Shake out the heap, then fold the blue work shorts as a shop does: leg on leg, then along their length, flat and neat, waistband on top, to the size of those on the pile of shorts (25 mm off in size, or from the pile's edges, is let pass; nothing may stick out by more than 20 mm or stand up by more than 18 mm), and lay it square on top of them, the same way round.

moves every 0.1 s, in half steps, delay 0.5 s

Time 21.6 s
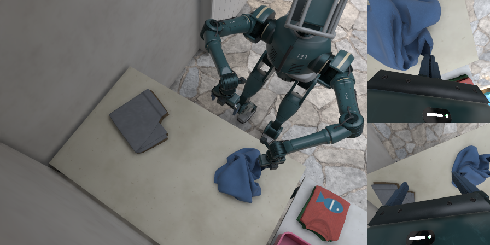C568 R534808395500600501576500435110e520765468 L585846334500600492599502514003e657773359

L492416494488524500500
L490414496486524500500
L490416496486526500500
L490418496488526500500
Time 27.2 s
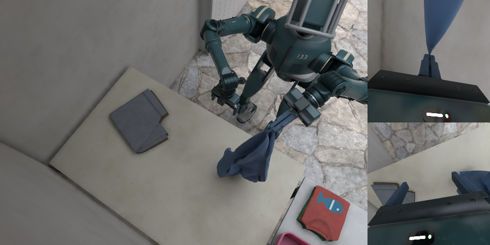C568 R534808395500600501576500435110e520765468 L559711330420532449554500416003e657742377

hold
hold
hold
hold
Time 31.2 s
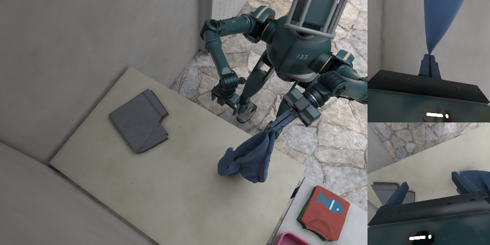C568 R534808395500600501576500435110e520765468 L559711330420532449554500416003e657742377

hold
hold
hold
hold
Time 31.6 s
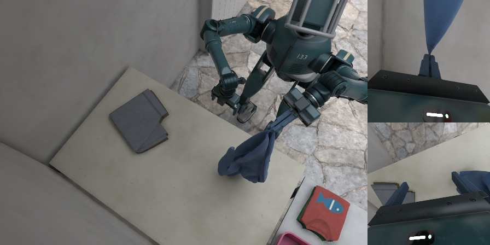C568 R534808395500600501576500435110e520765468 L559711330420532449554500416003e657742377

hold
hold
hold
hold
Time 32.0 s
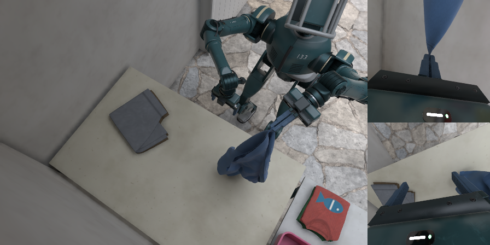C568 R534808395500600501576500435110e520765468 L559711330420532449554500416003e657742377

hold
hold
hold
hold
hold
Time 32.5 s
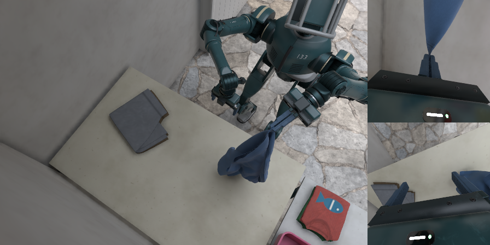C568 R534808395500600501576500435110e520765468 L559711330420532449554500416003e657742377

hold
hold
hold
hold
hold
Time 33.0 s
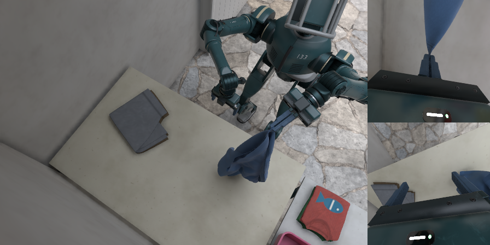C568 R534808395500600501576500435110e520765468 L559711330420532449554500416003e657742377

hold
hold
hold
hold
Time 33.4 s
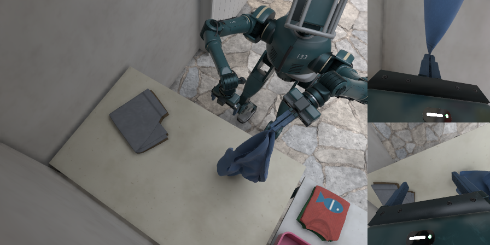C568 R534808395500600501576500435110e520765468 L559711330420532449554500416003e657742377

hold
hold
R496500502500504496500 L504498506500502500500
R492500506498508492500 L508498510500504502500
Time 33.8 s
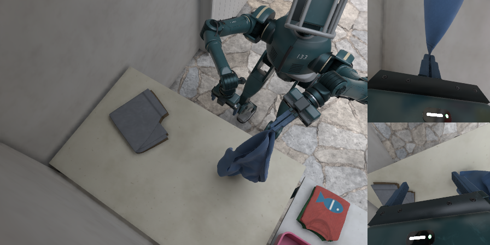C568 R534808395500600501576500435110e520765468 L559711330420532449554500416003e657742377

R486500510498514488500 L512496516498506502500
R484500512498518486500 L512496520498508502500
R480502512498520484500 L514496522498508502500
R482502512496520482497 L514498522498508504500
R482500512496522482500 L514496524498508504500
R482500512498520482496 L514496524500508504500
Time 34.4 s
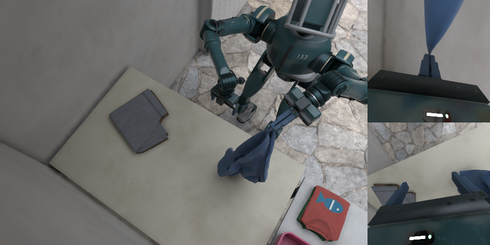C568 R532808396505600500572496431110e518766470 L560711332419531450552500415003e659743377

R482502510498520484500 L514496524500508502500
R484502508498520484500 L512498524498508502500
R484502508498520484500 L512498524498508504500
R486502508498520482500 L512498526498508504500
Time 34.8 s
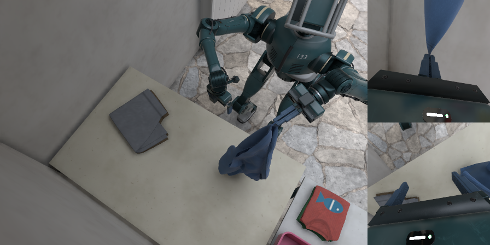C568 R528808399517598496560486421107e514769474 L563711336416529455547500412003e665744375

R486502508496520482500 L512498524500508502500
R486502508496520482497 L510498526500510502500
R486504508498520484500 L512496526498510504500
R488502506498520484496 L512498524498508504500
